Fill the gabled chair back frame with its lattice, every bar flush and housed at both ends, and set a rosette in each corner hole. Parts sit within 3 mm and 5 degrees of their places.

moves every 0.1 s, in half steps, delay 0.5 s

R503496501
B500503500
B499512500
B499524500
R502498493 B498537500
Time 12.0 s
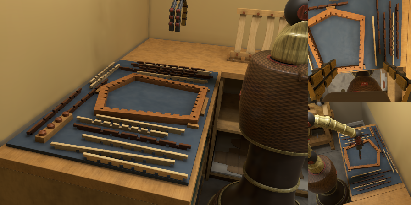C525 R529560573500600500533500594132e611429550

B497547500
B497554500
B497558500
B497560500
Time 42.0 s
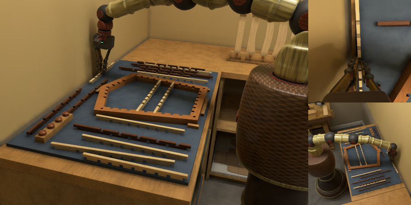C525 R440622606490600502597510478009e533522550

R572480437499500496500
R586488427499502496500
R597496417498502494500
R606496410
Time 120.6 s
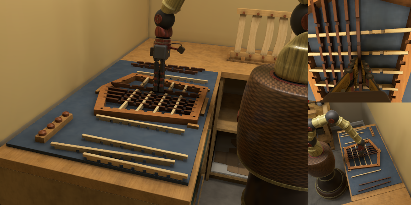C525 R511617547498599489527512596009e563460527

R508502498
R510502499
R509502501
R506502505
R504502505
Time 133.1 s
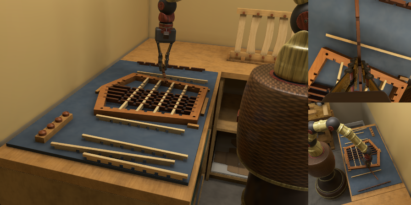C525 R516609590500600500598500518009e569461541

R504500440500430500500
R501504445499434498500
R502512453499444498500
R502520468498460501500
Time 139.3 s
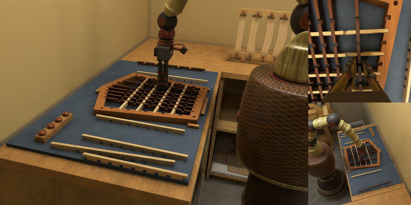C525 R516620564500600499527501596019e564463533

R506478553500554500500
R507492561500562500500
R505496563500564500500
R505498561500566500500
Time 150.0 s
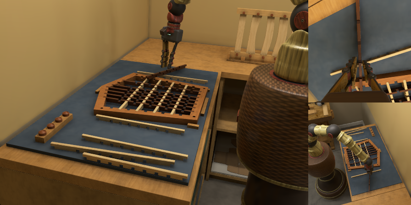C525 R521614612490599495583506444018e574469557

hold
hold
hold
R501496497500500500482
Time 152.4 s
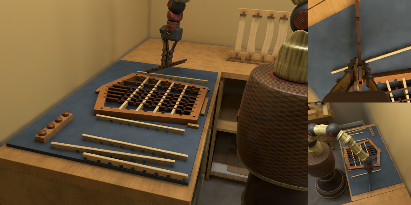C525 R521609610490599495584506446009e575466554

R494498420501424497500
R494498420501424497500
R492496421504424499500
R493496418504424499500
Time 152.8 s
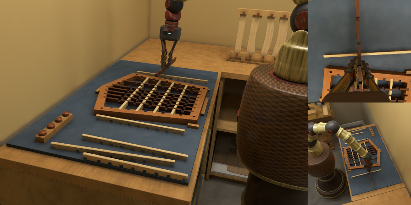C525 R519609598494600494598505483009e572463547

R493496418504424499500
R493496418503424501500
R494500420503424501500
R493504427503430501500
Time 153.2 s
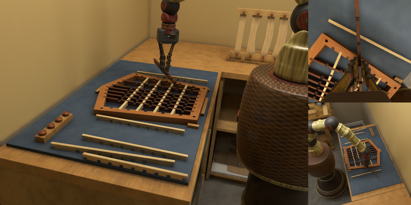C525 R517609583499600495593503536009e570460539

R493514439503442501500
R496518455501458502500
R499518477499478503500
R501510491498492501500
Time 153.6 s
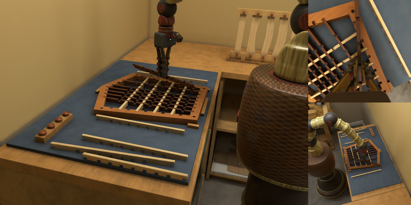C525 R516609567501600498561501579009e568456530

R502502499500498500500
hold
hold
hold
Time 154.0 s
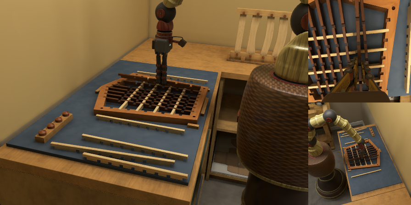C525 R514612555501600500528500596009e566457525

hold
hold
R503498501
hold
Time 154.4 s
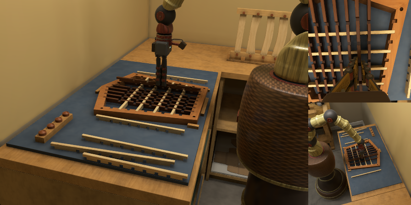C525 R514613555501600500527500596009e566458525

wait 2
R504502499489500504500
R506508498477500507500
R506512500479500507500
R504512501
R500508500
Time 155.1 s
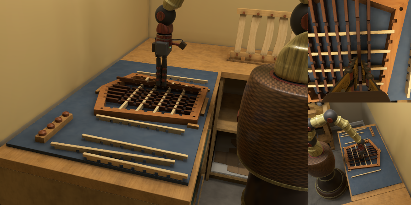C525 R514613555501600500527500596009e566458525

R497504499
R496504499
R494506500
R497510499
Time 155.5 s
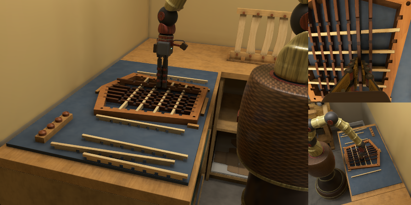C525 R515616555498599488526512596009e566460530

R500506500
R500504500
R500502500
R504504499
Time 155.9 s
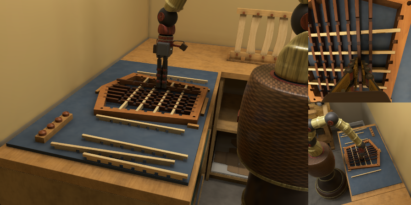C525 R514617555498599488526512596009e565461531

R506504498
R508504499
R510504499
R509504501
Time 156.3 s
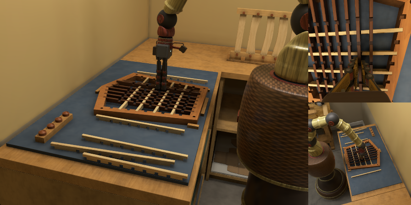C525 R514618555498599488526512596009e564462531

R506504505
R504504505
R504504505502500499500
R504500505504500499500
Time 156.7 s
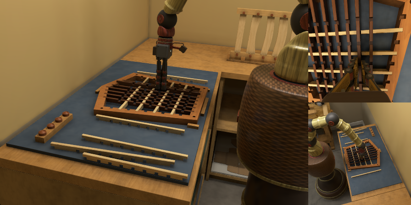C525 R514618555498599488526512596009e565462531

R504498505508500499500
R503500503512500498500
R503504501514500498500
R500506500511500496500
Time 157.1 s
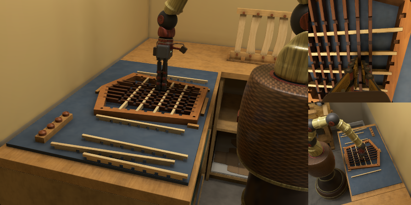C525 R514619556498599488527512596009e564462532

R500506500510500497500
hold
hold
hold
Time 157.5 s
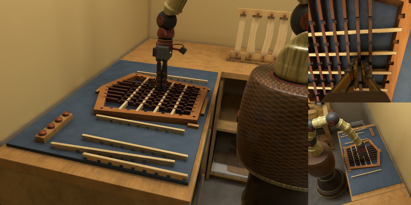C525 R514619555499600495527505596009e564462529

R503498501
hold
hold
hold
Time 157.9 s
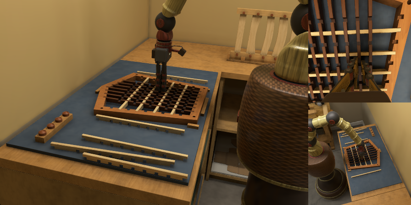C525 R514620555501600499527501596009e562462528

R503498501500500500510
hold
hold
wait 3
R501492497
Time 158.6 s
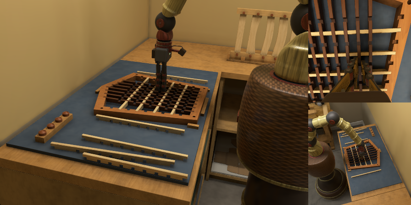C525 R514620555501600499527501596009e562462528

R501482497
R504466507
R508450525
R511444553
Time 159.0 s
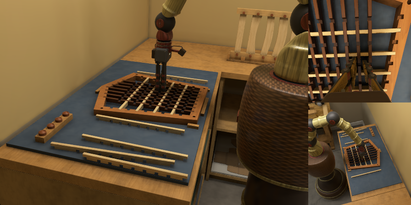C525 R514620556501600499527501596019e562462528

R516458589503500501500
R521480619
R525496637500498500500
R524498641
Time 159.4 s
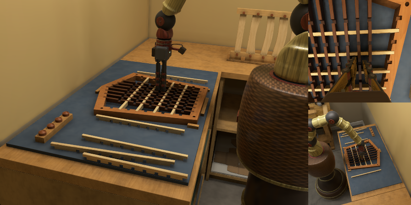C525 R515616556501600499527501596019e565459527

R526502636
R522502617
R516502583
R509500548
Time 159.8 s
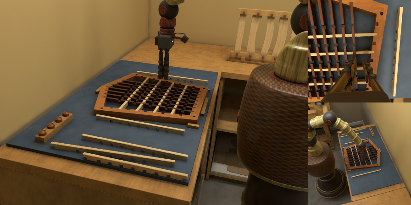C525 R518610575500600499527501596019e570459537

R505498517
hold
R501498497
hold
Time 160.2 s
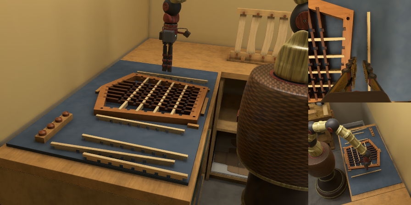C525 R522611601500600498526502597019e572465550

hold
hold
R501496496
hold
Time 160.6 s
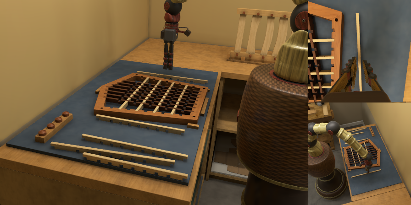C525 R523611605500600499526501597019e572466551

hold
hold
R501508496
R501518496
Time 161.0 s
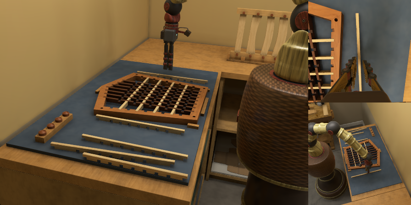C525 R523611605500600499526501597019e572466551

R503526495
R503524495
R503524495
R501520497502500499500
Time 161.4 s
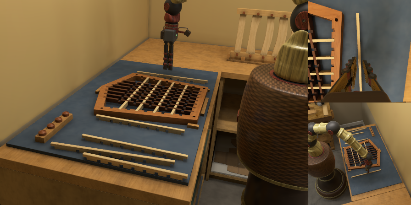C525 R523612605500600499526501597019e572466551

R500518500
R499516498
R501510497
hold
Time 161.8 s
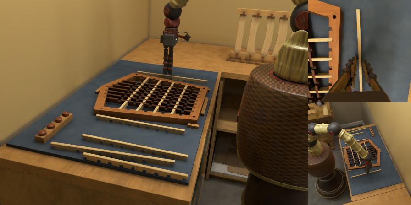C525 R523617604500600499526501597019e570470552

hold
hold
hold
R501496497500500500481
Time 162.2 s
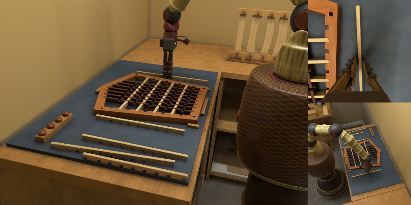C525 R523621604501600500526500597019e569472554

hold
hold
hold
hold
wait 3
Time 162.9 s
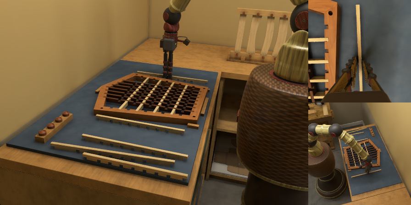C525 R523621604501600500526500597019e569472554

hold
hold
R499490498
R499478498
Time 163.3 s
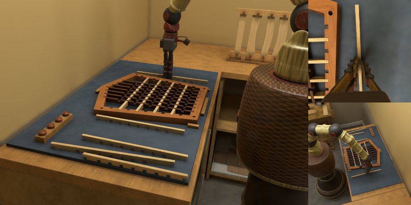C525 R523621604501600500526500597010e569472553

R499458496500498500500
R499436492500494500500
R492434475500484500500
R483448453500470500500
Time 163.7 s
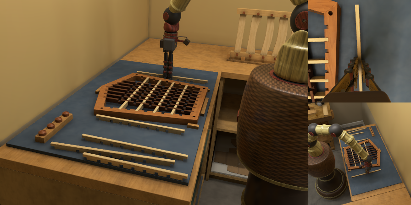C525 R523621604501600500526500597009e569472553

R471472427500454500500
R461486410500440500500
R456494401500434500500
R457496396498432501500
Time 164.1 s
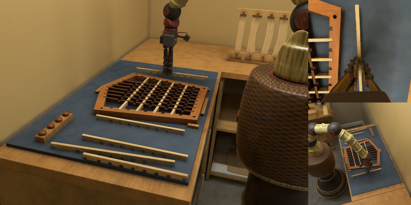C525 R523613604500600500523500597009e572465549

R457496398498432501500
R459496398498430501500
R457496398498432501500
R457498398498432501500
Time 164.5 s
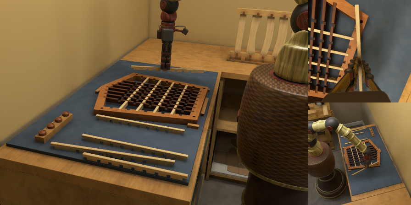C525 R516608589500600500489500599009e569461540

R455498399498432501500
R455498399498432501500
R460504408498438501500
R467514422498446501500
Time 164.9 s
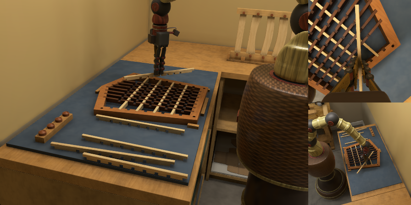C525 R507608569501600500444500583009e564459529

R477520447498462501500
R489516472499480503500
R499510490499492503500
hold
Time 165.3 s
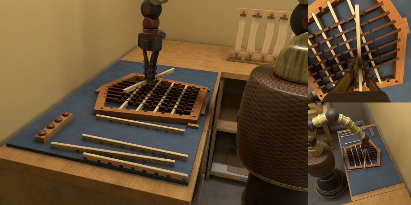C525 R498608548501600500412501548009e559459519

hold
hold
hold
hold
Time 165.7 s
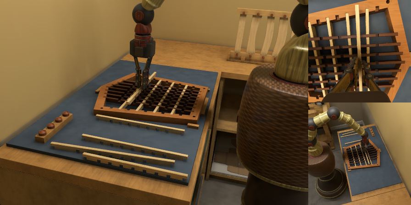C525 R493612539501600500404501527009e556461516

hold
R504496505
hold
hold
hold
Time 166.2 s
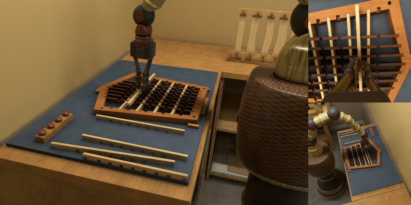C525 R493612538500600500403500526009e556461516

R501500502497500490500
R501504504496500482500
R501506504495502477500
R501506504495502478500
